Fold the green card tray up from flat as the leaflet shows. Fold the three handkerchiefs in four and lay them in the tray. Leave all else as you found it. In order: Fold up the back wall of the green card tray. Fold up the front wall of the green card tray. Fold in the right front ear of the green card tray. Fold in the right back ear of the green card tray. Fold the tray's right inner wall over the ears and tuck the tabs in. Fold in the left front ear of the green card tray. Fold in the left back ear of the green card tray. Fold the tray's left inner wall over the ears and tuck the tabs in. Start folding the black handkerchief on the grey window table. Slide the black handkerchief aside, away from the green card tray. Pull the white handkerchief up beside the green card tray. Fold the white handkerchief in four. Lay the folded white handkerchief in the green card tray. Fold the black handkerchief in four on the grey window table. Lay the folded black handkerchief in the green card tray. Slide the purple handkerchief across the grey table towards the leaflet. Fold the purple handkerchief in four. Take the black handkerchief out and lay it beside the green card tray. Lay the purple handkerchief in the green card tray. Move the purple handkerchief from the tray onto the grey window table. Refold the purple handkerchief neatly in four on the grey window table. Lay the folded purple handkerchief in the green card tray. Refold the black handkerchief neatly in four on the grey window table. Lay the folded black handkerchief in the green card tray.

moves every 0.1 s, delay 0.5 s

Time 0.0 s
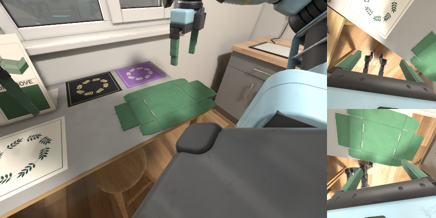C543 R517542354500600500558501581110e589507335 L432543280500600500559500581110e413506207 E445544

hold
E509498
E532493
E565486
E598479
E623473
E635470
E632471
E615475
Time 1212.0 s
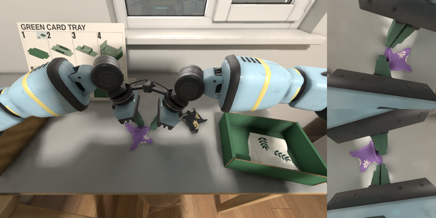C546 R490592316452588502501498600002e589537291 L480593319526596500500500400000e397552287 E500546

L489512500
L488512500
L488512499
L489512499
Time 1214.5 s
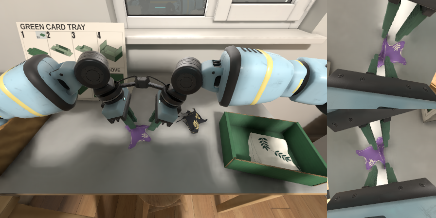C546 R489588315454589500498499600024e586533292 L475590317527596500503499400019e391551283 E500546

R496499496500496498500 L499499493499497498500
L500500497500498499500
R499500500 L500500499
R500500500500500499500
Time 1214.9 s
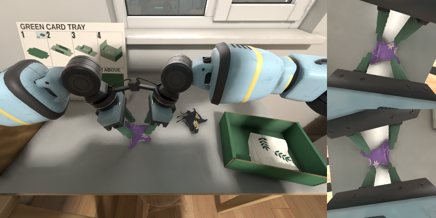C546 R485587312460591496486499599034e581532293 L474589311531595504513500401055e386552279 E500546

hold
R500501500500500500500
hold
hold
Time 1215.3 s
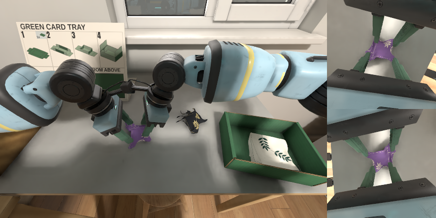C546 R484587310463593493480499598037e578531293 L473589308534594506518500402063e384552278 E500546

R500499499
hold
hold
L500500501
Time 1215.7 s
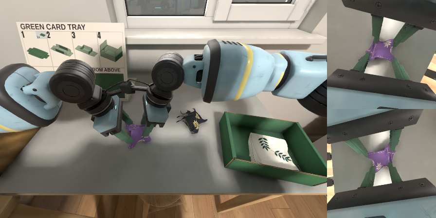C546 R483587310464593493480499598037e578531294 L473589308534594506518500402063e384552278 E500546

hold
hold
R500505501499505502503 L504503499501499496496
R500510502499510505500e508504499 L507507499502499493500
R501513501499508504500 L506510499
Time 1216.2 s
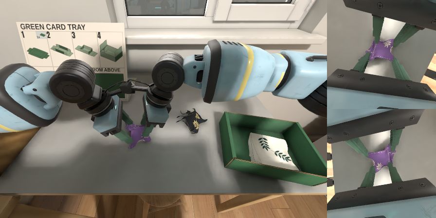C546 R483587310464593493480499598037e578531294 L473589308534594506518500402063e384552278 E500546

R501513501500504502500 L503511499
R501509500 L502507499
R500503500
R500502500500500500497
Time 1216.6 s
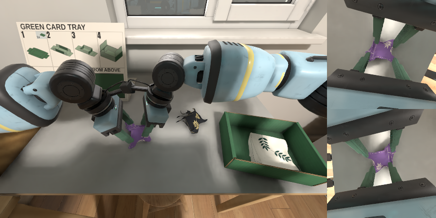C546 R483587310463593494483500599037e578532293 L474589308536593506518500402063e384553277 E500546

L500501500
hold
R500502500499500500496
R500502500500500500508
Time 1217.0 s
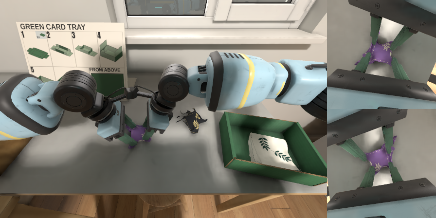C546 R484592310459591497491500600040e581534293 L476593308539592508518500402059e383556276 E500546

R500502500500500500503
hold
hold
hold
R500503500 L500503500
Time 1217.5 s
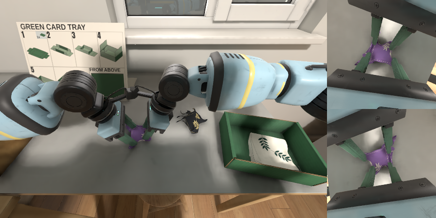C546 R484592310458591496491500600036e581534293 L476593308539592508518500402059e383556276 E500546

R500506500 L500506500
R500509500500500499500 L500509500
R500512500 L500512500
R500515500 L500515500
R500518500 L500517500
R500519500 L500518500
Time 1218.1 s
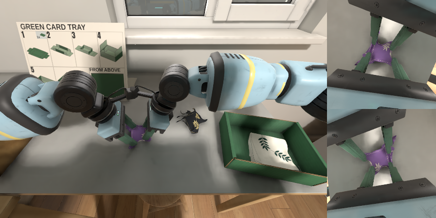C546 R484592311458591496491500600039e581534293 L476593308539592508518501402059e383556276 E500546

R500520500 L500519500
hold
hold
R500521500
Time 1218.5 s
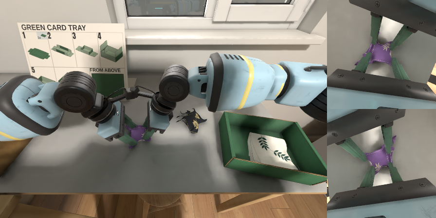C545 R484592311458590497491500600039e581535294 L476593309540591508519501402059e383557276 E500546

R500521500499500498500 L500520500498500501500
hold
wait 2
R500522500
hold
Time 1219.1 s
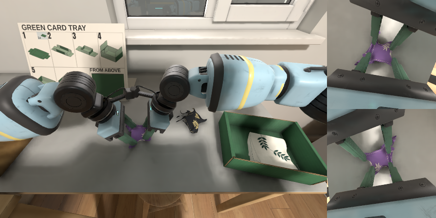C545 R484592311457590496491500600039e581536294 L475593309541591508519500402059e382557276 E500546

hold
R500522500499499497503 L500520500497500502500
R501522499497498496500 L498521499496502503500
R503523498496497495507 L496521499496504504504
R503523497497496495500 L496522498495507504500
R503523498498496495506 L495522497495508504507
R504524497497496495500 L495522496496508504500
R504524497497496495505 L495522496496508504509
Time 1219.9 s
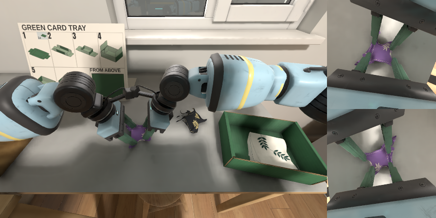C545 R484592312457590496491500600040e581536294 L475593309541591508519500402059e382557276 E500546

R504523496 L495522496496506504500
R504523497497497496500 L495522499496504503500
hold
hold
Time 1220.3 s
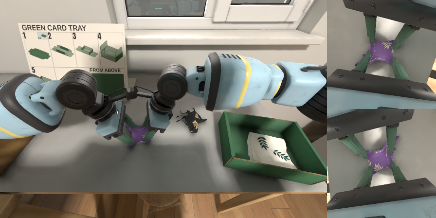C545 R484592311460591494486500599051e580536295 L475593309539592504510500401059e383557277 E500546

hold
hold
hold
hold
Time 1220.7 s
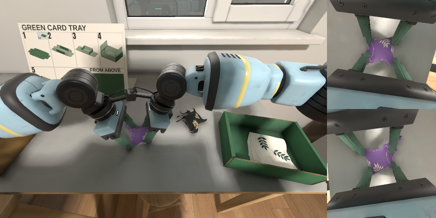C545 R484592310461592493483500599054e579536295 L474593307538592501502500400067e383557277 E500546

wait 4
R503523497497498496504 L496522499496501503503
R504524496497498495500 L495523499
R505524495497498495508 L494523499496502504505
R505524494497497495500 L493523498496504505500
R506524495497496495508 L493523498496505505504
R506525494497496494500 L493522498496505505500
R506525495497496494505 L493523498496504505504
R506524494 L493523498496503505500
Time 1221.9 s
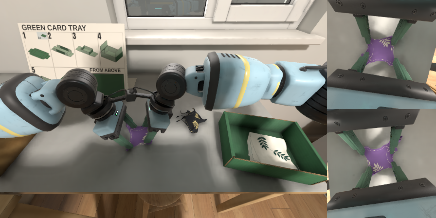C545 R484592310462592493483500599056e579536295 L474593307538592500501500400069e383557277 E500546

R506524495497497495500 L493523499496503505500
hold
R505524495
hold
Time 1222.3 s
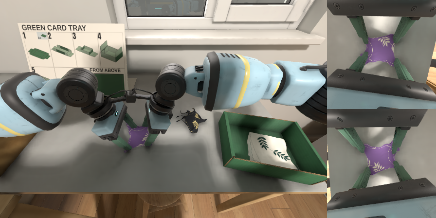C545 R485592309463593492480500598067e579535295 L474593307536593498494500400074e384556278 E500546

hold
hold
R506524495497498495500 L493522499496500504497
R506524495497499495497 L493522499496499504500
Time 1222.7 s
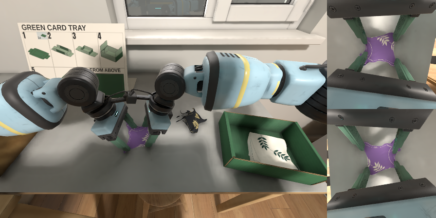C545 R485592308464593492479500598069e579535295 L473593306535594497491500400076e384556278 E500546

R506523495 L494521500496498504500
R505522497497499496500 L494520500496498504500
R505521497 L494519500496498504500
R505519497497500496500 L494518500496497503500
R505518497 L495517501
R505516498 L495516500
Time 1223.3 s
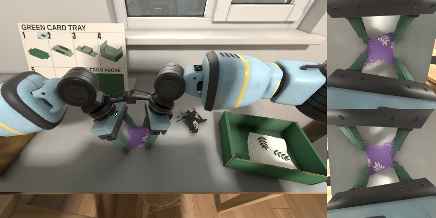C545 R485592308465593492479500598065e578535295 L473593306535594497492500400074e384556278 E500546

R505515498 L494514500
R504514498 L494513500
R504513498 L495512500
R504511498 L495510500
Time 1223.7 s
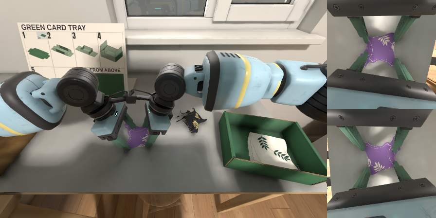C545 R485592308465593492480501598065e579535294 L473593306535594498493500400073e384556278 E500546

R504508498 L495507500
R503505499 L495504500
R502499499497500497497 L497499500
R503493499498500498500 L497493500
R507486500498500501500 L493486500499499499500
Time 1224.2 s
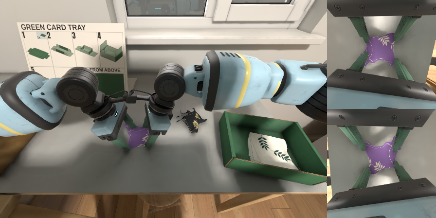C545 R485592307465593492479501598066e579535294 L473593306535594498493500400073e384556278 E500546

R512484500498501503500 L488483500499500497500
R509490500 L490489500
R503497499500500501500
R500501500500500500503
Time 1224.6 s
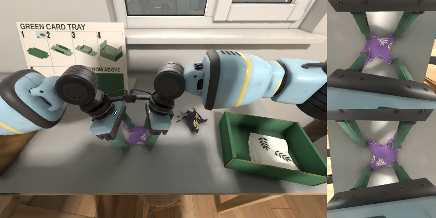C546 R486591306468594490479503598063e579534294 L472592305533594496494497400073e384555277 E500546

hold
hold
hold
hold
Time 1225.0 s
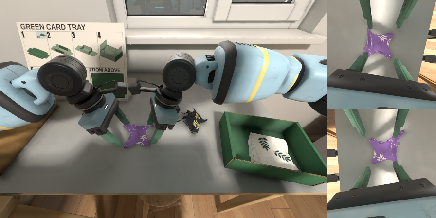C546 R490586307465593489480504598063e583533293 L469587305535593495494497400073e381553275 E500546

hold
R500500499500503500497e502496499 L502501500500502500500
R499500498500506500495e501494499 L503500501500504500500
R499500497500510500500 L504500501501507499500
R498499496500513501497 L506500501501509499500
R498499496500515500500 L507500500500510500500
